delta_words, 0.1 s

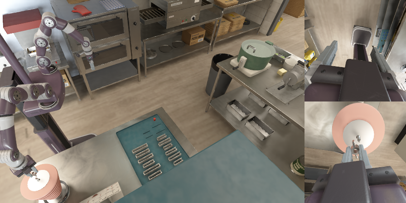R -662 1007 375, -1 100 2, -62 1 -78, 21. L -528 976 1301, 0 100 0, 34 0 -94, 94. Base. Camera 1398, 0 75 67, 100 0 0

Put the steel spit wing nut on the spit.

R left 12 down 21 near 7 cw 1 close 21 L left 1
